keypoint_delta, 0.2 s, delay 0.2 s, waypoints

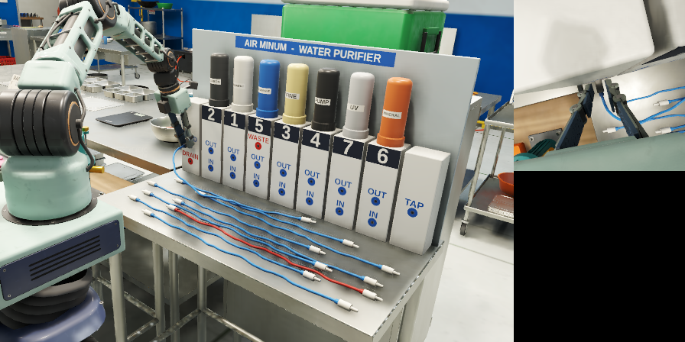R -215 438 1394, 21 94 26, 79 -1 -61, 26. Base. Camera 563, 2 36 93, 100 -5 0

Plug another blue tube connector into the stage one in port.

R497473488504498499497499505 B500500499
